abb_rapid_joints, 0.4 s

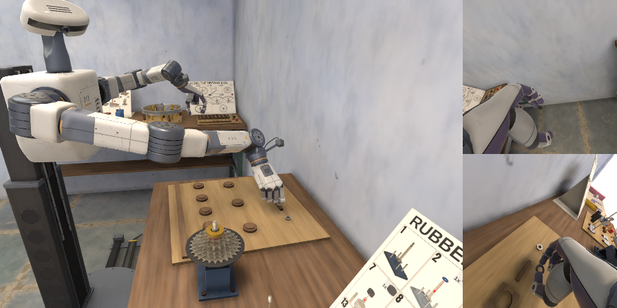R joints 79 10 -93 46 48 -87 116, 733 -176 37, 12 4 -99, 31 -95 0, 5, tips 18 33 106, 18 62 107, 6 44 68, -10 41 60, -21 40 55. L joints 93 79 -79 129 63 -92 77, 467 363 236, 1 -1 -100, -86 -50 0, 55, tips 15 -12 124, 24 -82 125, 7 -82 125, -10 -40 66, -21 -39 59. Torso joints 681. Base. Camera 513 -963 526, 9 93 -36, 100 -9 0
T_ROB_R: MoveAbsJ [78.5,9.7,-92.8,45.9,48.2,-86.9,116.1], vmax, fine, tool0;
T_ROB_R: g_MoveTo 5.4;
T_ROB_R: Set_thumb [17.7,32.5,106.4];
T_ROB_R: Set_index [17.9,62.1,107.2];
T_ROB_R: Set_middle [6.4,43.7,67.6];
T_ROB_R: Set_ring [-9.7,41.1,59.9];
T_ROB_R: Set_little [-21.0,40.0,54.7];
T_ROB_L: MoveAbsJ [92.8,79.1,-78.7,129.1,62.7,-92.4,77.1], vmax, fine, tool0;
T_ROB_L: g_MoveTo 55.0;
T_ROB_L: Set_thumb [15.0,-11.8,124.2];
T_ROB_L: Set_index [23.8,-81.9,125.4];
T_ROB_L: Set_middle [6.6,-81.7,125.5];
T_ROB_L: Set_ring [-9.8,-40.0,66.0];
T_ROB_L: Set_little [-21.1,-39.3,59.2];
Set_torso [681.0];
Set_base [0.0,0.0,0.0];

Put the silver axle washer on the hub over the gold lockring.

T_ROB_R: MoveAbsJ [82.6,29.6,-93.3,75.3,49.1,-89.0,114.7], vmax, fine, tool0;
T_ROB_R: g_MoveTo 1.7;
T_ROB_R: Set_thumb [17.9,34.4,105.4];
T_ROB_R: Set_index [17.9,59.4,106.7];
T_ROB_R: Set_middle [6.4,43.7,67.7];
T_ROB_R: Set_ring [-9.8,41.0,59.7];
T_ROB_R: Set_little [-20.7,40.0,54.9];
T_ROB_L: MoveAbsJ [92.7,79.2,-78.7,129.2,62.6,-92.3,77.1], vmax, fine, tool0;
T_ROB_L: g_MoveTo 55.7;
T_ROB_L: Set_thumb [15.1,-11.8,124.2];
T_ROB_L: Set_index [23.7,-82.1,125.4];
T_ROB_L: Set_middle [6.6,-81.9,125.5];
T_ROB_L: Set_ring [-9.9,-40.2,65.6];
T_ROB_L: Set_little [-21.3,-39.8,58.8];
Set_base [0.0,0.2,0.0];
